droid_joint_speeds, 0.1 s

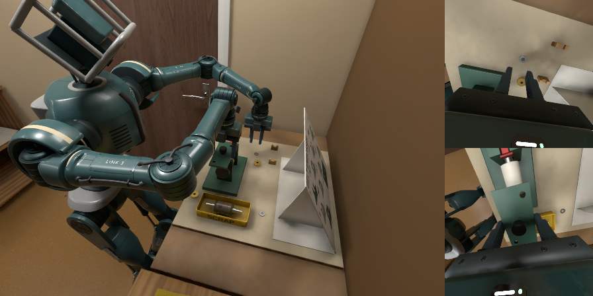R joints 93 5 -83 87 -87 98 -2, 418 53 193, -1 0 -100, 100 -10 -1, 62. L joints 93 46 -100 83 -87 82 -58, 530 274 100, 0 0 -100, 100 -9 0, 29. Torso joints 442. Base. Camera 512 -564 715, -12 77 -63, 99 17 2

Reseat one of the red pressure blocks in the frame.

[0.05, -0.68, -0.05, -0.87, -0.05, -0.05, -0.19, 0.52, -0.17, -0.05, -0.02, -0.18, -0.06, -0.16, -0.11, 0.74, 0.000, 0.000, 0.000, 0.00]
